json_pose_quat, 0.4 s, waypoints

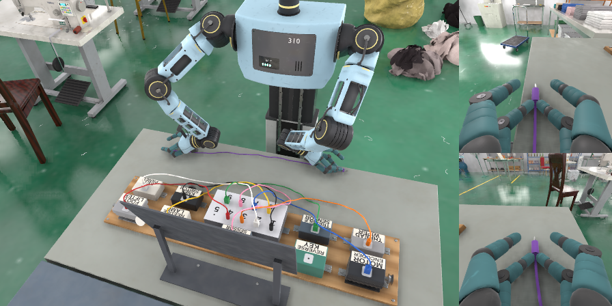R 171 -469 28, 5 -91 -41, -100 -6 1, 43, tips 18 -29 131, 19 30 131, -19 8 129, -19 -9 130. L 91 224 27, -2 91 -42, 100 3 0, 44, tips 19 30 131, 19 -30 131, -19 -9 130, -19 9 130. Base. Camera 1119 225 1085, -65 -29 -70, -33 94 -7
{"right": {"position": [0.171, -0.469, 0.028], "rotation": [0.375, 0.612, -0.576, 0.392], "gripper": 0.043, "thumb": [0.018, -0.029, 0.131], "index": [0.019, 0.030, 0.131], "middle": [-0.019, 0.008, 0.129], "ring": [-0.019, -0.009, 0.130]}, "left": {"position": [0.091, 0.224, 0.027], "rotation": [0.384, -0.588, -0.605, -0.376], "gripper": 0.044, "thumb": [0.019, 0.030, 0.131], "index": [0.019, -0.030, 0.131], "middle": [-0.019, -0.009, 0.130], "ring": [-0.019, 0.009, 0.130]}, "base": [0.000, 0.000, 0.000]}

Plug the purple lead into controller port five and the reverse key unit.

{"right": {"position": [0.171, -0.461, 0.037], "rotation": [0.373, 0.608, -0.582, 0.390], "index": [0.019, 0.030, 0.132], "middle": [-0.019, -0.007, 0.122], "ring": [-0.019, 0.006, 0.122]}, "left": {"position": [0.092, 0.216, 0.036], "index": [0.019, -0.030, 0.132], "middle": [-0.020, 0.003, 0.124], "ring": [-0.019, -0.003, 0.124]}}
